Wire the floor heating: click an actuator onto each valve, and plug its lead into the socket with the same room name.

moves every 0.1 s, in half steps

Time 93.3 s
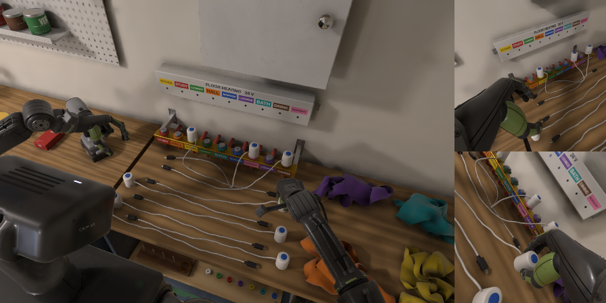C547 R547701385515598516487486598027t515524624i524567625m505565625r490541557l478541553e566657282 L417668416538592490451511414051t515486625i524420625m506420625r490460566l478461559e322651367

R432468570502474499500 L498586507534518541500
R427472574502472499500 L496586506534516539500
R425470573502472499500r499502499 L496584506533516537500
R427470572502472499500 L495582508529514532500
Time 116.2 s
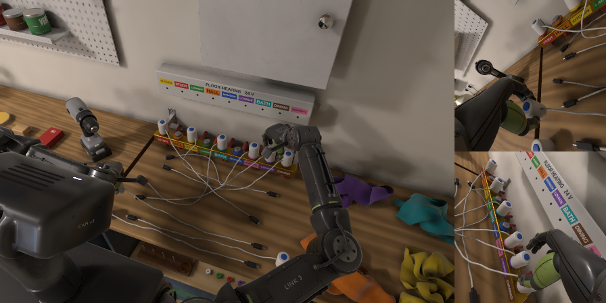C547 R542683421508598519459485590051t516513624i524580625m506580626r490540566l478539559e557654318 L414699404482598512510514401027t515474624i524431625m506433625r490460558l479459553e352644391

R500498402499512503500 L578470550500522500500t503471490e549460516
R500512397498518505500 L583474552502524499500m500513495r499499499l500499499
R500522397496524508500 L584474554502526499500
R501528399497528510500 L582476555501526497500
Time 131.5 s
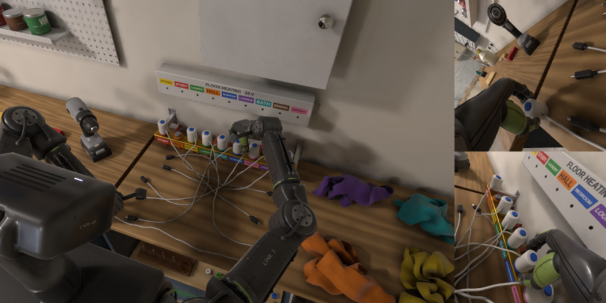C547 R514695440493599510458488590051t516514625i523580626m507580626r490541566l479539560e539658340 L402714388478598503554514417026t514477624i524433626m505439625r490459558l478459553e370633396

R499468492 L502460499500502500500
R499454485t499500500 L506440504r499499499l500499499
R500450470e522476483 L513432517500506500500t503474492i498516495m500510496
R499456447t499500499e539480466 L526440535500510500500t504471491i497517495m500511496r500498499l500499499
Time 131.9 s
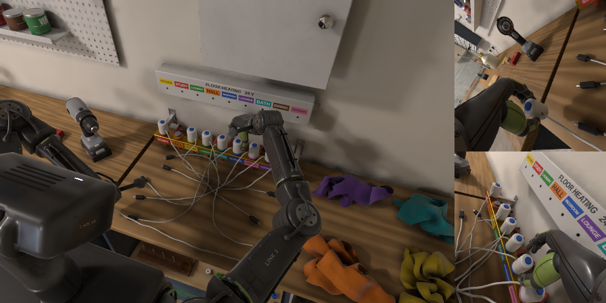C547 R514686437493599510458488590051t515514625i523580626m507580626r490541566l479539560e542654338 L403703389478598503552514416025t515476624i524433626m505439625r490458556l478458552e366625393

R504460424498504505500 L539454554500516500500t504468489i497519494m500513495
R511462410496510512500 L551466568500522500500e504476492
R522458404495516521500 L558474576500524500500e511482496
R532454403493524528500 L559476578502524499500e515488499
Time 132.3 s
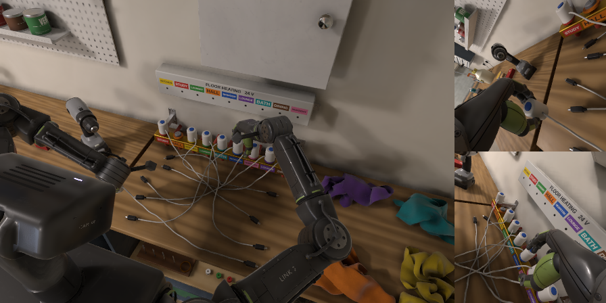C547 R516678420486598510466486593051t515514624i523580626m507580626r490541566l479539560e554653323 L414695404479598505539513409025t515476624i524433626m506439625r490457556l478458551e366619391

R539448404494528534500 L558476581502524499500e515492501
R542444406492530537500 L556476582502526499500e518494502
R542444406491532538500 L555478580501526497500e520498503
R542444406491532538500 L556476582501524497500e523500504
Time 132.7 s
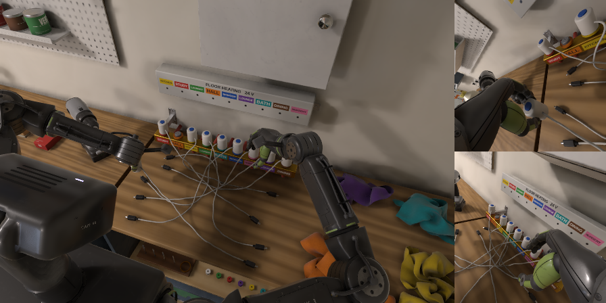C547 R524666400463592511493485599051t515514624i523580626m507580626r490541566l479539560e564652302 L426690422480598509522514403025t515476624i524433626m506439625r490457556l478458551e370618391

R542446406491532540500 L558476581502524499500e528504507
R542446406491532540500 L557478579502526499500e531506508
R541446408492532537500 L557478579501526497500e533508507
R536448412494530534500 L555478580501524497500e537512508
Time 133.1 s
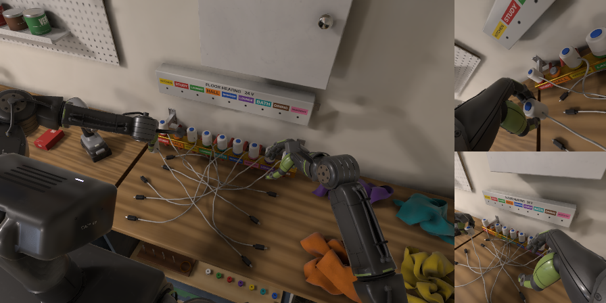C547 R533654380443580519521492597051t515514624i523580626m507580626r490541566l479539560e567648278 L439685440482598513504513401025t515476624i524433626m506439625r490457556l478458551e376618392

R529458428493524528500 L552484577502520499500e544516509
R520470450494516519500 L548490572502516499500e548520510
R509482473498508511500 L543500565501510497500e550524509
R502492489 L540508556501506497500e551524506
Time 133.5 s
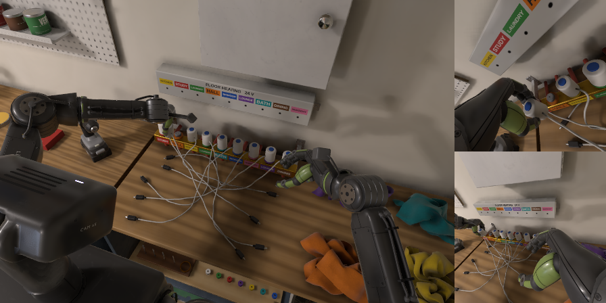C547 R537647368434571525535499594051t515514624i523580626m507580626r490541566l479539560e565646264 L450682455484598514492513401025t515476624i524433626m506439625r490457556l478458551e386622394

L531508542e544524505
L521506527
R497496499500500500500 L509504514
hold
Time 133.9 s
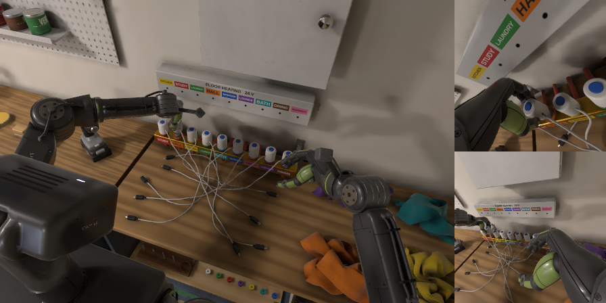C547 R537647368434570525535500594051t515514624i523580626m507580626r490541566l479539560e565646264 L456684462484598515491513401025t515476624i524433626m506439625r490457556l478458551e393626395

hold
Lt505468488m500511495
hold
hold
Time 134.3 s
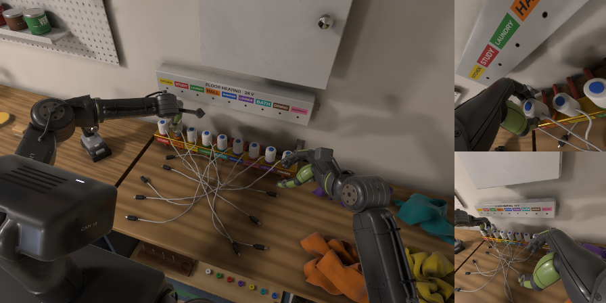C547 R537647368433570525535500594051t515514624i523580626m507580626r490541566l479539560e565646264 L456684463485598515491514401025t515476624i524433626m506439625r490457556l478458551e393626395

hold
R496498500
R494498500
L496498500
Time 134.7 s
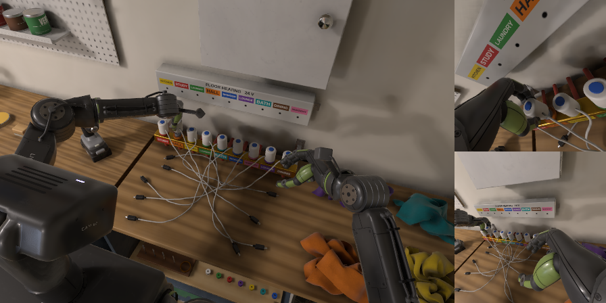C547 R537647368433570525535500594051t515514624i523580626m507580626r490541566l479539560e565646264 L456684463485598515491514401025t516476624i524433626m506439625r490457556l478458551e393626395

hold
hold
L495502498499500498500
L495510498497500497500
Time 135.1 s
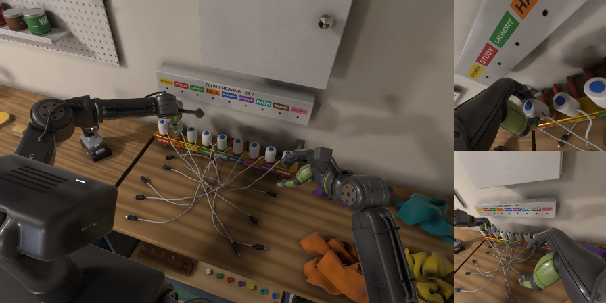C547 R537647368433570525535500594051t515514624i523580626m507580626r490541566l479539560e565646264 L455685463485598515491513401025t516476624i524433626m506439625r490457556l478458551e393626395

L493520498497500497500
L493526498497500497500
L493530498497500497500
L497528499
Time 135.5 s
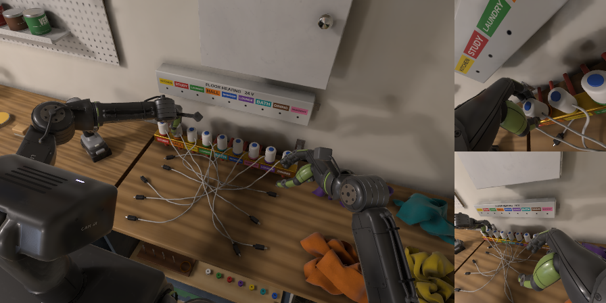C547 R537647368433570525535500594051t515514624i523580626m507580626r490541566l479539560e565646264 L455690463487598513492512401025t515476624i524433626m506439625r490457556l478458551e392629396

L497528499
L497536497
L497538497
L496536500t503470489i497518494m499514493
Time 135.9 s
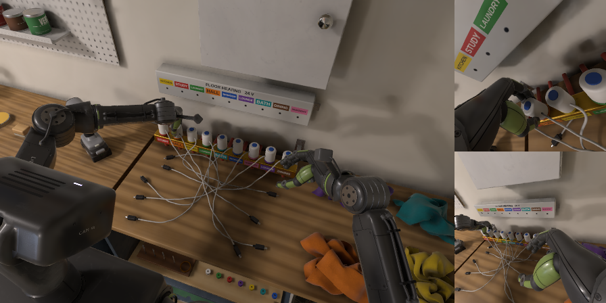C547 R537647368433570525535499594051t515514624i523580626m507580626r490541566l479539560e565646264 L455692463488598514492513401025t515475624i524433626m506439625r490457556l478458551e392631396

L496538500
L495534498
L495526498e504504500
L495516498e504496499
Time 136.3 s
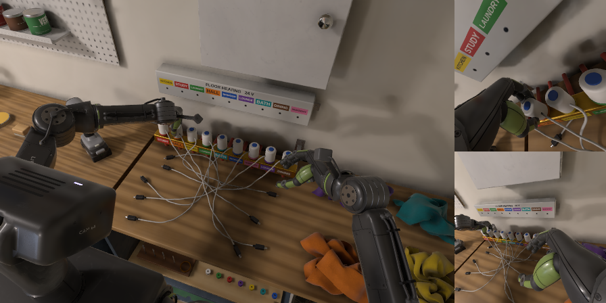C547 R537647368433570525535500594051t515514624i523580626m507580626r490541566l479539560e565646264 L455692463488598513492512401024t513475623i524433625m505439624r490457556l478458551e392631396

L495504498
L495496498
L495496498
hold
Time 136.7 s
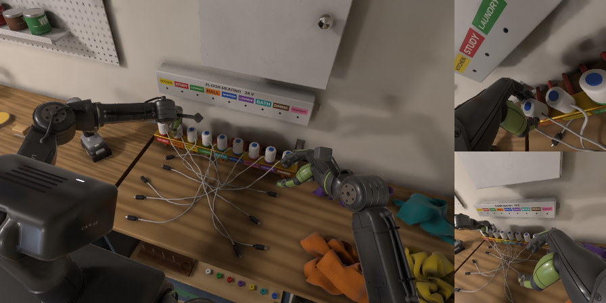C547 R537647369433570525535500594051t515514624i523580626m507580626r490541566l479539560e565646264 L455691463488598512491511401025t514476624i524433625m505439624r490457556l478458551e392629396

hold
Lt501484496i499509498m500507497
Lt500501500i500501500m500501500
Lt500502500i500498500m500498500
L497500497t500504500i499496500m500496500
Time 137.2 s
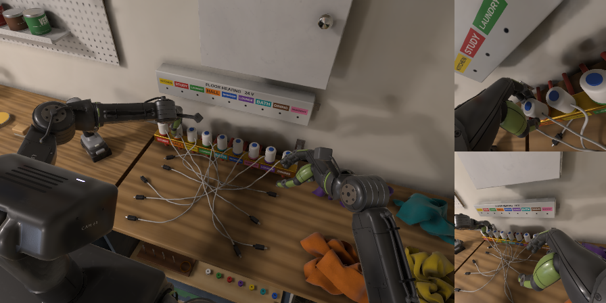C547 R537647368433570525535500594051t515514624i523580626m507580626r490541566l479539560e565646264 L455691463487598512491511401028t514478624i525431626m505438625r490457556l478458551e392629396

Lt500509500i499490500m500486500r500501502l500501501
Lt500510500i499487499m500483500r500504504l501502505
Lt500506500i500492499m501487500r500501505l500501503
Li500498500r500501503l501502505
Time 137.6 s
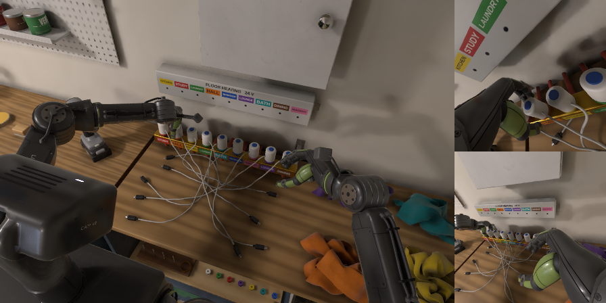C547 R537647368433570525535500594051t515514624i523580626m507580626r490541566l479539560e565646264 L455691463487598512492511401051t514487624i523419625m505422625r490459559l478460554e392629396

Lr499499504l501501504
Lt501499501m500500501
Lr500499503l500500502
Lr500500502
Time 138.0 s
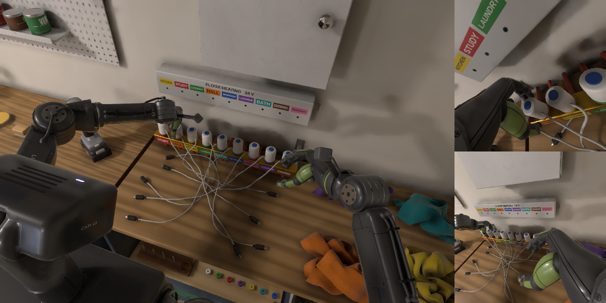C547 R537647368433570525535500594051t515514624i523580626m507580626r490541566l479539560e565646264 L455692463487598512491511401051t515486625i523420626m506420626r490458564l479461559e392629396

Ll500500501
Lr500501501
Lr500501501
hold
L496492500
L497480499
L494466496
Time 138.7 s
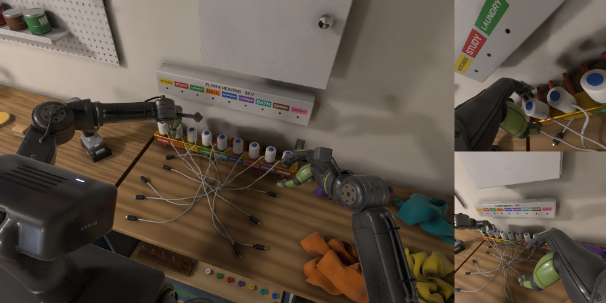C547 R537647368433570525535500594051t515514624i523580626m507580626r490541566l479539560e565646264 L455690463487598512491511401051t515486625i523420626m506421626r490460566l478461559e392629396

L489452489
L478448474
L464454456499500498500e452462490
L455464436497502493500e429462486
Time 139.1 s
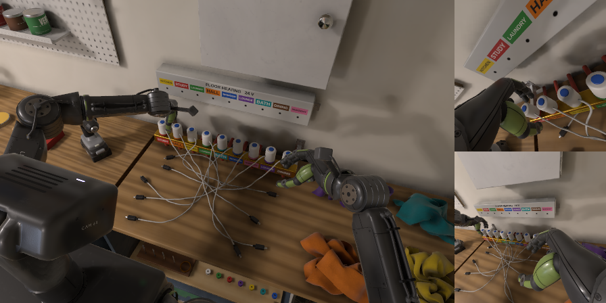C547 R537647368433570525535500594051t515514624i523580626m507580626r490541566l479539560e565646264 L451680457488598512491511401051t515486625i523420626m506421626r490460566l478461559e385622394

L452472417495504487500e413472483
L460478408492506479500e405484480
L470480407489510470500e404498478
L480484418488510473500
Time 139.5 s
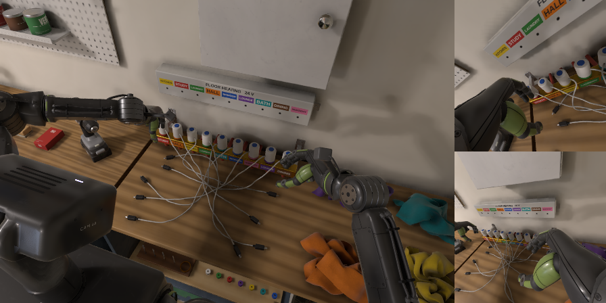C547 R537647368433570525535500594051t515514624i523580626m507580626r490541566l479539560e565646264 L443675439504600508488509401051t515486625i523420626m506421626r490460566l478461559e364618390

L488488440490508478500
L494494466493504488500
L497498486496502495500
hold
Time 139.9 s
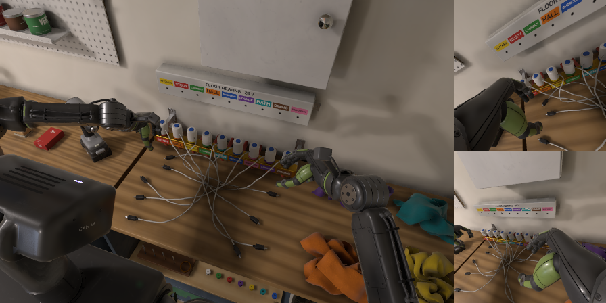C547 R537647368433570525535500594051t515514624i523580626m507580626r490541566l479539560e565646264 L442674430514599503485506401051t515486625i523420626m506421626r490460566l478461559e356620388

hold
hold
Rt500499500i500501500m500499499
Rt500494501i498507501m499489495
Rt500485501i495517501m498474481
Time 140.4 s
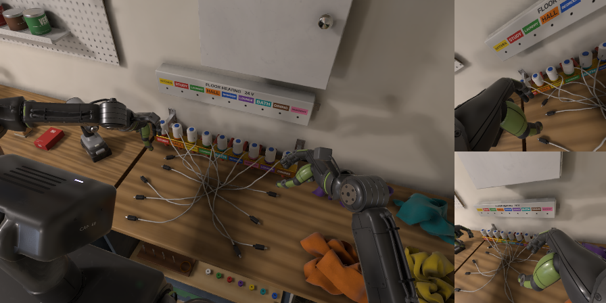C547 R537647368433570525535500594052t515512624i523582626m506577624r490541566l479539560e565646264 L442674430514599503485505401051t515486625i523420626m506421626r490460566l478461559e356620388

Rt500479499i494522498m499468463
Rt501481498i494516497m501478458
Rm501490471
Rt500495499i498503499
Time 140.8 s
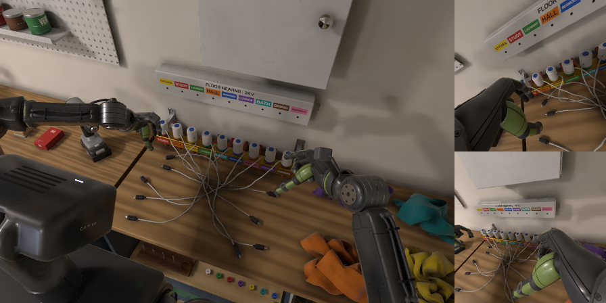C547 R537647368433570525535500594071t515489623i516605624m506544579r490541566l479539560e565646264 L442674430514599503485505401051t515486625i523420626m506421626r490460566l478461559e356620388

Rm500499495
Rm500500498
Lt500501500i500499500m500500499
Lt500506500i499492501m499510495
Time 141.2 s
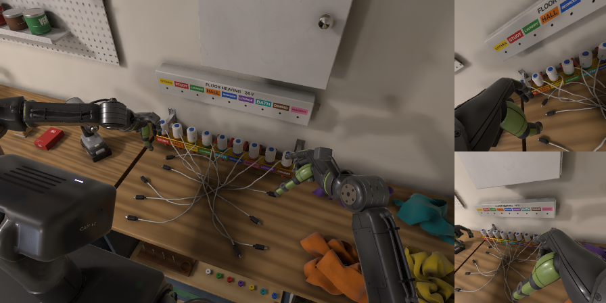C547 R537647368433570525535500594072t515488623i515606624m506544574r490541566l479539560e565646264 L442674430514599503485505401051t515486625i523419626m506421625r490460566l478461559e356620388

Lt500515501i496483501m499526480
Lt500522499i494478499m500533462
Lt500520498i493483497m501523458
Lm501509472
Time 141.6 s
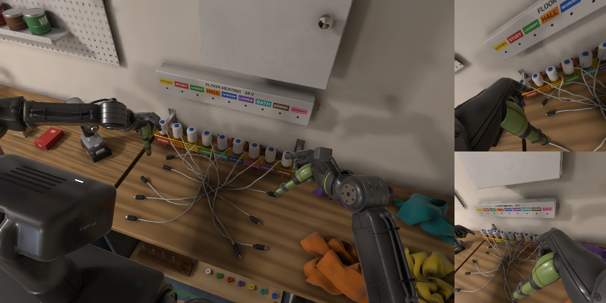C547 R537647368433570525535500594072t515488623i515606624m506544574r490541566l479539560e565646264 L442674430514599503485505401069t515510624i517395624m506456582r490460566l478461559e356620388

hold
Lm500500496
hold
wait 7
Rt500504501i500496501 L505502492499504496500t500491501i500505501
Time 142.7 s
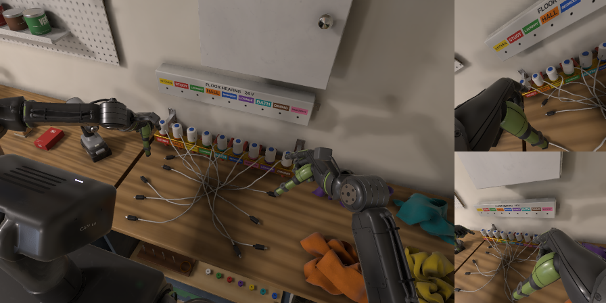C547 R537647368433570525535500594072t515488623i515606624m506544574r490541566l479539560e565646264 L442674430514599503485505401072t515512623i515395624m506456575r490460566l478461559e356620388

Rt500511501i500489501 L516506481496508495500t500483501i500512501
Rt500512501i500488501 L529514468493516492500t500485501i500512501
Rt500513500i500487500 L542520457489522487500t500487500i500508499
Rt500512500i500487500 L548524450488526485500t500486500i500509499e510516509
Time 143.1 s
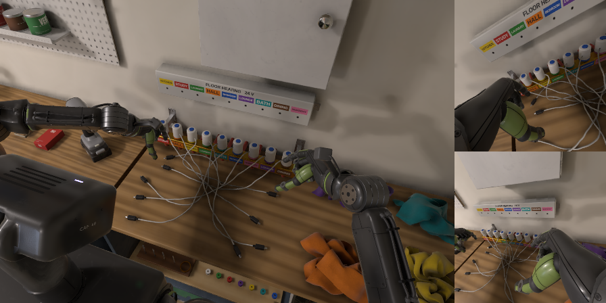C547 R537647368433570525535500594051t515501624i515592625m506544574r490541566l479539560e565646264 L449677424520598496474501403047t515495624i515409626m506456575r490460566l478461559e357622389

Rt500513500i500487500 L553526448488528485500t500486500i500511500e515516512
Rt500513500i500487500 L555526447486528486500t500488500i500512500e518524515
Rt500511500i500488500 L554526446486528484500t500490500i500512500e520526514
Rt500510500i500490500 L553526448487526483500t500492500i500512500
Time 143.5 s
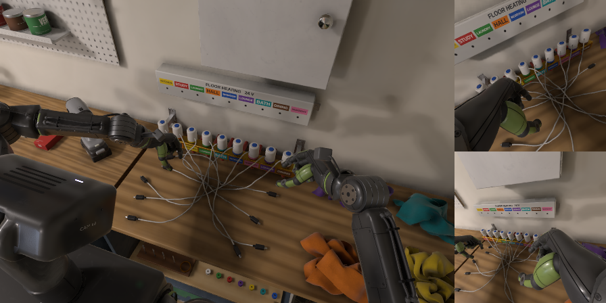C547 R537647368433570525535500594028t515517624i515575625m506544574r490541566l479539560e565646264 L462683412528594481454496411025t515480624i515423625m506456575r490460566l478461559e360627392

Rt500509500i500496500 L553526446487526483500t500497499i500506499m500500499
Rt500502500i500496500 L553526448486528484500t500499500i499504500
Rt500503500 L555526447486528484500t500495499i500507499
Rt500505499i500493499m500500499r500500499 L555526447487528483500t501484496i502517496m500500497r500500498l501500498e537530514
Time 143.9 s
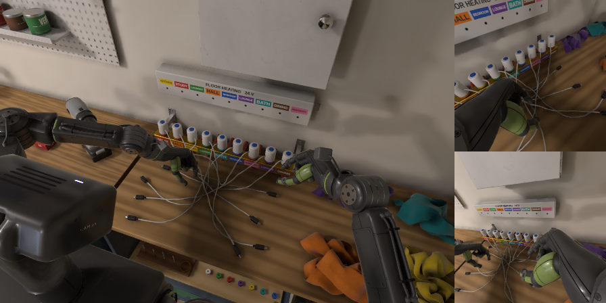C547 R537647368433570525535500594018t515523624i516569625m506543574r490541566l479539560e565646264 L475689400533588465436494423016t515475624i515431625m506456574r490460566l478461559e367634395

Rt500502500i499499500m501500500r500499500 L555526447487528483500t501496499i501504499m500500501r500500501l501500500
Rt501509498i501491498m500500499r500500498l500500499 L553528448488526485500t500505501i499494501r500500501
Rt500499500i500502500m500500501r500499500l501500500 L555528447488526485500m500500502l500500501
L555526447487526483500
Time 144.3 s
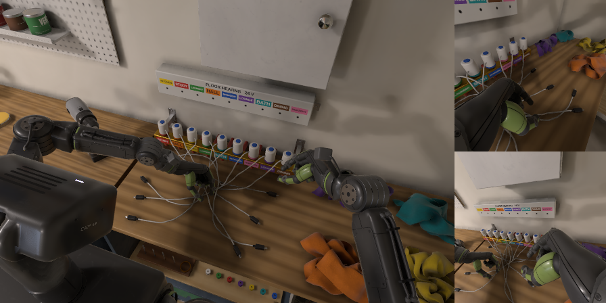C547 R537647368433570525535500594008t516530623i516563624m506543574r490540565l479539559e565646264 L487695388533580451421495439013t515473624i515433625m506456574r490460566l479461559e376643398

Rr500500501l500500501 L555526447486526484500
Ri499502501 L553532446489524487500
L546536447491520488500
L536540448495514491500e542546493
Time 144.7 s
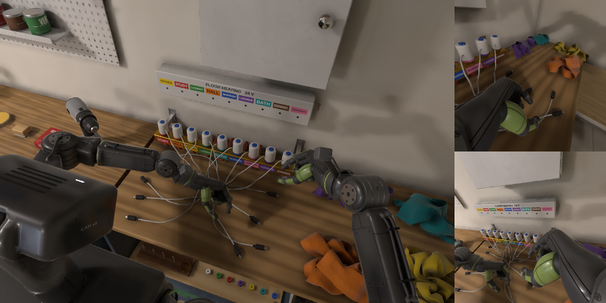C547 R537647368433570525535500594015t515526624i515568626m506543575r490540566l479539560e565646264 L499702376530572438411499455016t515475624i515432625m506456574r490460566l479461559e387658397

L527540452496508495500
L516532464
L508522476
L502512489
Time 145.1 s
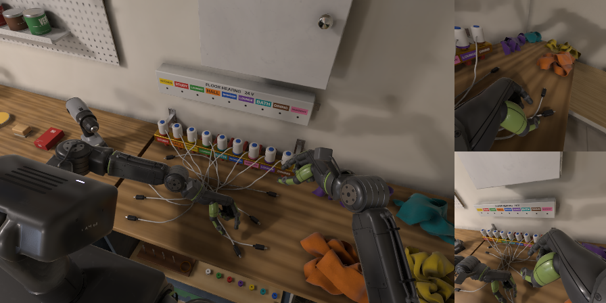C547 R537647368433570525535500594015t515526624i515568626m506543575r490540566l478539560e565646264 L504710368530570435409500458016t515475624i515432625m506456574r490460566l479461560e393662396

hold
hold
L496496500
L497498497
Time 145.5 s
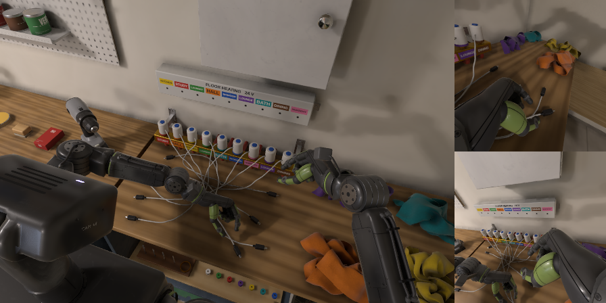C547 R537647368433570525535500594015t515526624i515568626m506543575r490540566l478539560e565646264 L504710368530570435409500458016t515475624i515432625m506456574r490460566l479461560e393662396

L501504491
L507510485
L510520475
L513526467502500499500
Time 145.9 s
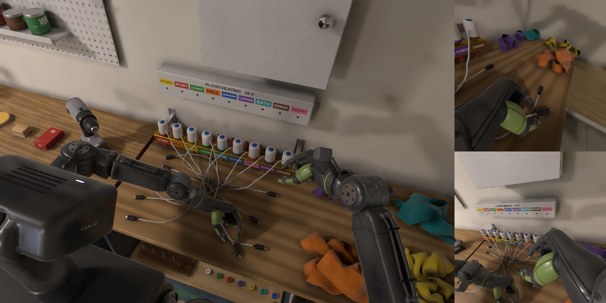C547 R537647368433570525535500594015t515526624i515568626m506543575r490540566l478539560e565646264 L506713365530570435409500458016t515475624i515432625m506456574r490460566l479461560e396663396

L513528467
L511524472t500496500i500503500
L506516481e522498496
L502508489t500496500i500504500e516492498
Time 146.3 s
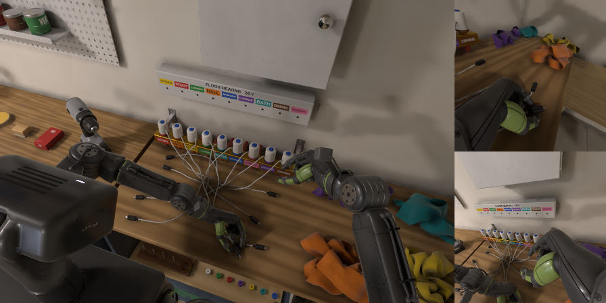C547 R537647368433570525535500594015t515526624i515568626m506543575r490540566l478539560e565646264 L509719359530571436409500458012t515472624i515434625m506456574r490460566l479461560e401664395

L500502496t500497500i500504500e510498498
Lt499497500i500504500e504504499
Lt499497500i500504500
Lt499497500i500504500
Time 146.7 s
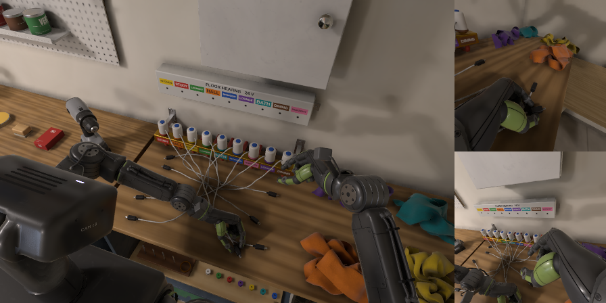C547 R537647368433570525535500594015t515526624i515568626m506543575r490540566l478539560e565646264 L509719359530571436409500458007t516469624i516438625m506456574r490460566l479461560e402663395

Lt499496500i500504500
Lt499496500i500505500
Lt499501500i501505500
Lt499500500i500502500
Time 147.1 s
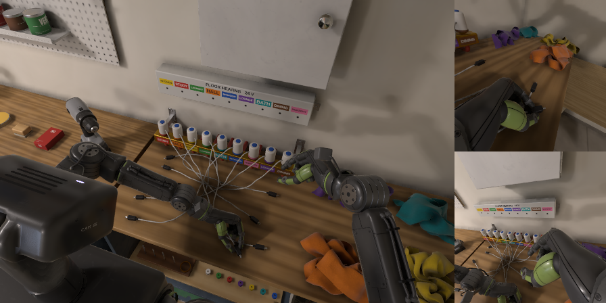C547 R537647368433570525535500594015t515526624i515568626m506543575r490540566l478539560e565646264 L509719359530571436409501458004t516468625i516442626m506456574r490460566l479461560e402663395

Lt500489496i502510496m500500499r500500499l500500499
Lt501478492i503519491m500500497r500500497l500500497
L495498498t502471488i505525488l501500497
L492488501m500500497r500500497
